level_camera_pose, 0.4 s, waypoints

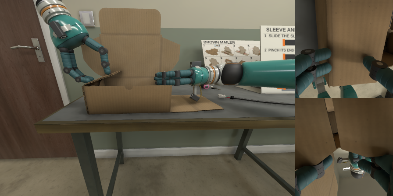R 39 56 343, -100 6 -3, 3 -13 -99, 35, tips 0 -25 144, 12 27 146, -12 28 147. L -151 41 313, 43 90 4, 90 -43 3, 44, tips 0 36 146, 12 -25 143, -12 -25 143. Base. Head -4 20. Camera 942, 0 34 94, 100 0 0
R510514336400506497503487401035t500500500i500500500m500500500 L462510328543590504590457503044t500500500i500500500m500500500 B500500500 E500500

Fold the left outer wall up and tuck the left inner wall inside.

R510515337400506497503486401040t500496501i500501500 L462511329545589503589455503066t500496500i500478506m500477506 B500500499
